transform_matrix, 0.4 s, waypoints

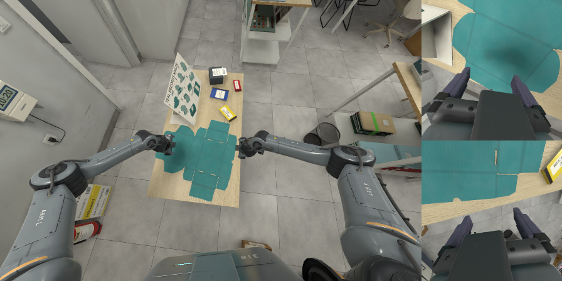R 470 -219 900, 31 -5 -95, 94 -14 31, 94. L 532 214 901, 30 -5 -95, -94 14 -31, 94. Base. Camera 215 -5 1745, 36 -3 -93, -9 -100 0
right matrix: 0.150 0.940 0.307 0.470 0.989 -0.141 -0.050 -0.219 -0.004 0.311 -0.950 0.900; gripper: 0.094
left matrix: -0.144 -0.942 0.302 0.532 -0.990 0.136 -0.048 0.214 0.004 -0.306 -0.952 0.901; gripper: 0.094
base: 0.000 0.000 0.000

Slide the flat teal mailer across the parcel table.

right matrix: 0.149 0.940 0.308 0.470 0.989 -0.141 -0.049 -0.219 -0.003 0.312 -0.950 0.901
left matrix: -0.144 -0.942 0.302 0.533 -0.990 0.136 -0.047 0.214 0.003 -0.306 -0.952 0.901
base: 0.014 -0.091 0.202
